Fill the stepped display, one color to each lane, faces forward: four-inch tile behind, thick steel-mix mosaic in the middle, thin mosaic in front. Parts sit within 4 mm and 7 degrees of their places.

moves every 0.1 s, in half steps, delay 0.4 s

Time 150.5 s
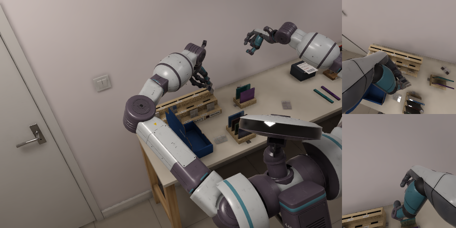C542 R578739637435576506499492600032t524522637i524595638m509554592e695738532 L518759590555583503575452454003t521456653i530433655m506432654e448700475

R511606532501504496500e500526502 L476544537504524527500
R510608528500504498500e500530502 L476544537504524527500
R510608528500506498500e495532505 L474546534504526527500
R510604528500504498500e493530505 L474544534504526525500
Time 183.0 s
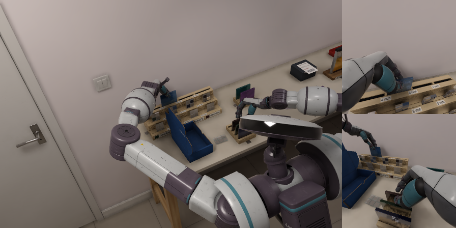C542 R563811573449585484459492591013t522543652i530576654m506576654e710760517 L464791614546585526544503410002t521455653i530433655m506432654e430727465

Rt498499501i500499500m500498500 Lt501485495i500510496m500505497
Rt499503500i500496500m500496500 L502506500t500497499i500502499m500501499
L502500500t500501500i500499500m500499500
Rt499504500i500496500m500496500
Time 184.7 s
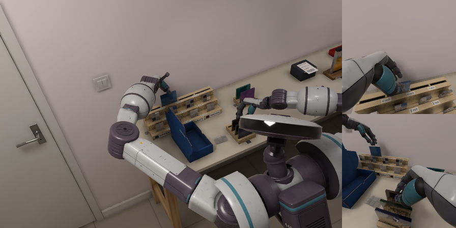C542 R563811573449585484459492591003t522548652i529571654m505571654e710759517 L466781613547585524543502410018t521461653i530423655m506424655e429721463

R467450541i500486495 L598516456e508476499
R450458561499500496500 L596520456498502498500e509484505
R440462576 L596518458e511490510
R437466579 L596520456e512496514
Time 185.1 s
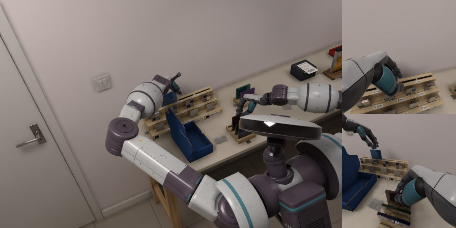C542 R562803574450585484459493591003t522548652i530571654m506571654e710758518 L483780604547585524543502410016t521460653i530423655m506424655e430713461

R437466579500500498500 L598518454498502500500e512500516
R437464579 L598514454e517502523
R437466579502502498500 L598516454e518502525
R437468579 L598518454e522504530
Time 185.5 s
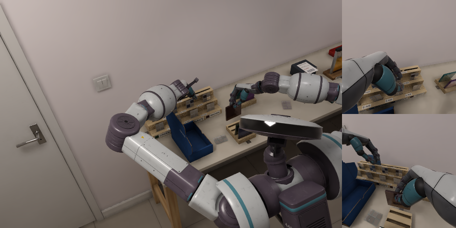C542 R553793586452586482459496591002t522548652i530570654m506571654e698758529 L504784594547585524542502409016t521460653i530424655m506424655e432709461

R437466581500502498500 L596518454e523508532
R437464581e410482543 L598518454498502500500e528508539
R437466579e409480537 L598516456e532508539
R437466579502502498500e406482532 L596516456e538506542
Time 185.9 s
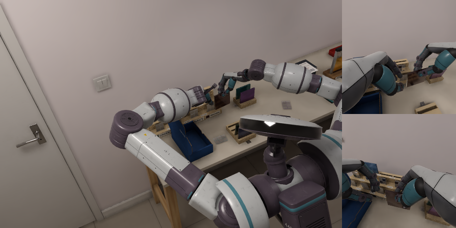C542 R539786603453587482458497591002t522548652i530570654m506571654e680758541 L525787584547585523542501409016t521460653i530424655m506424655e435710466

R440474576e405484528 L594520456e542512543
R447486569502502498500e414486521 L583524460e542514541
R464514551501502496500 L559540473498502498500e529524535
R481536531501502496500t503520493 L533550485e514534524
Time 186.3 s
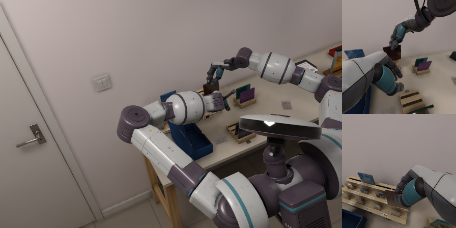C542 R525779621454587481458498591002t522548652i530570654m506571654e660755551 L546791574547585522542501409016t521460653i530424655m506424655e442711474

R491542517 L513546494498502500500
R497530508502502498500 L502532498
R502514502 L500516500
hold
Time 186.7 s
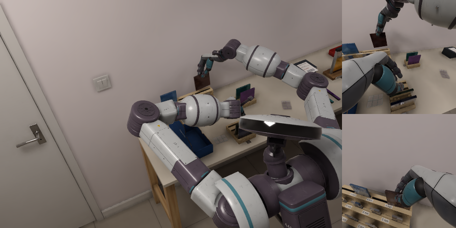C542 R514777635456588480458500591002t522548652i530570654m506571654e642752556 L563797566548585522541500409016t521460653i530424655m506424655e450715483

hold
hold
R502500502
R506502501506502503500
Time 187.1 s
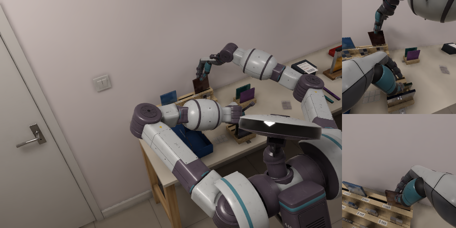C542 R513784637458589481459500591002t522548653i530571654m506571654e639755556 L565804566548585521540500409016t521460653i530424655m506424655e451720485

R510504498509504505500
R510506498508504503500 L500500498
R504506499504502503500 L503502496502500500500
R498510502 L501504496504500501500
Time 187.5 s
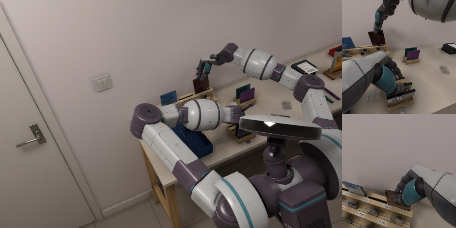C542 R513784637458589481459500591002t522548653i530571654m506571654e639755556 L565804565548585521540500408016t521460653i530424655m506424655e450720485

R497512504 L499504496506500501500
R496506501 L499506494506500503500
R494502497 L503508492508500503500
R496502497 L505508493508500503500e503504505
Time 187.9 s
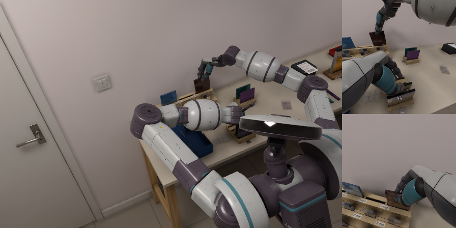C542 R515785637455588487462494592002t522548653i530571654m506571654e644757555 L565804565548585521540500408016t521460653i530424655m506424655e450721485

R502506500500500502500e504502499 L503508494506498503500
R506508501499500506500e510502498 L501506496504498501500
R508508501497500506500e511506496 L502504498504500501500
R508514501497500506500 L501510496
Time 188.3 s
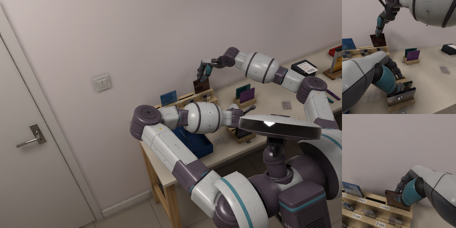C542 R513787637455588487462494592002t522548653i530571654m506571654e643758555 L565806564547585525540505409016t521460653i530424655m506424655e450723486

R506510503499500506500 L500508500
R506510501497500504500 L500508500
R504508501497500504500 L500508500
R504508501499500504500 L500510498
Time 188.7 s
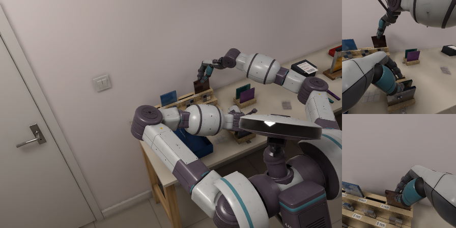C542 R514789637452587486462494592002t522548653i530571654m506571654e644759555 L566807563545584529541509409016t521460653i530424655m506424655e451724486

R502508500 L500512498
R500508500 L500512500
R500510500 L500514500t499502501
R500512500 L500512500t499504501
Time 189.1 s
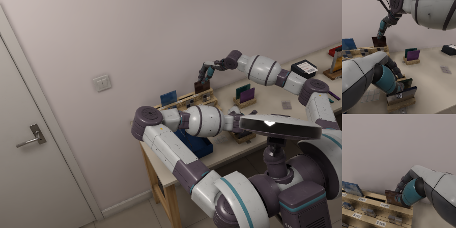C542 R515791638449585484462494592002t522548653i530571654m506571654e646761554 L566809563545584529541509409016t521460653i530424655m506424655e451725487

hold
Lt498507501
Lt498508502
Lt497509502
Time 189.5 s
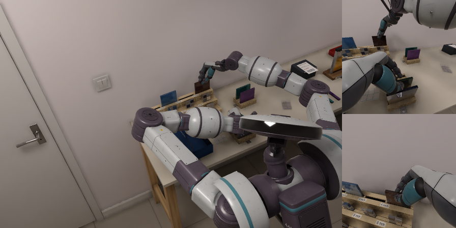C542 R515791638448584485462493592002t522548653i530571654m506571654e646762554 L565811563545584529541509409013t522456652i530424655m506424655e451727487

Rt502511496i499492497m500496498 Lt498502501i500504500m500504500
R500504502t500501500i500499500m500499500 Lt499497501i500506500m500505500
R500500502t500499500i500501500m500501500 Lm500505500
R500500500 Lt499497501i500506500m500506500
R500498498t500500499i500501500m500501500 Lt499497499i500503499m500501499
R500492498t500499500i500501500m500501500 Lt500488495i500508497m500503498
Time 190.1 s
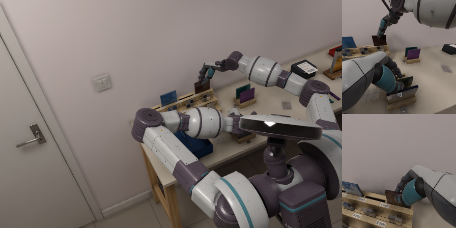C542 R515791638448584485462493592003t523548653i530571655m506572654e646762554 L565811563546584529541509409010t523456653i530425655m506425655e450728487

R500480498t500496500i500504500m500504500 Lt502479492i499512495m501505497
R502464498 Lt502479492i499513495m501507497
R505454491498498500500t500496500i500502500 Lt501485495i499510496m500505498
R513450480496498497500e514472500
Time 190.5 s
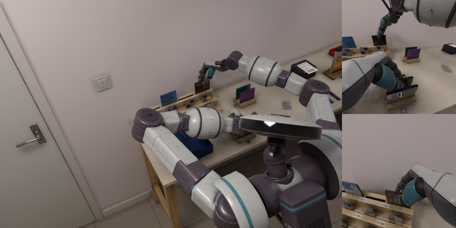C542 R515791638449584485462494592007t522546653i530573655m506573654e646762554 L565812563545584529541509409005t522454654i530429655m506429655e450728487

R526460464t500498500m500499500e537474494 L500498500
R539484441t499498500m500499500e565490484 L500490500
R552508423498498500500e581506476 L502480500
R560516416e588508469 L502466498t502483494i500511496m501505498
